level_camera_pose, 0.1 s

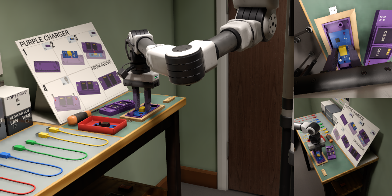R -39 494 1554, 0 100 0, -88 -1 48, 28. Camera 518, -1 29 96, 100 5 0
R490623638500600500412499548028

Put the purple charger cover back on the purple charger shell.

R490621639
